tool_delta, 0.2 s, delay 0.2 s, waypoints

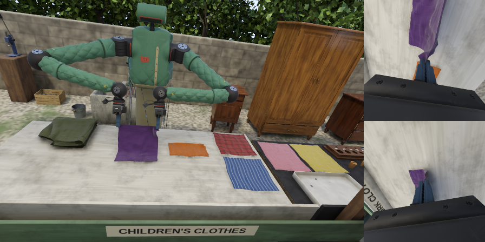R -309 607 959, 3 94 -33, -8 33 94, 2. L -75 605 980, 2 94 -33, -8 34 94, 2. Base. Camera 1565, 6 48 87, 99 -12 0

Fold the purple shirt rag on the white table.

R499569514492500500502 L499569516491499500498 B500500500
